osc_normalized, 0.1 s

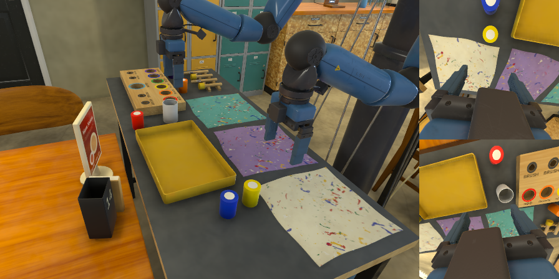R 579 -242 189, 0 0 -100, 0 -100 0, 94. L 434 153 147, 0 0 -100, 0 -100 0, 94. Base. Camera 823 573 509, -36 -76 -54, -92 40 5

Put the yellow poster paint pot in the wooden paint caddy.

[0.003, 0.001, -0.047, 0.000, 0.000, 0.000, -1.00, 0.004, 0.001, -0.045, 0.000, 0.000, 0.000, -1.00, 0.000, 0.000, 0.000]
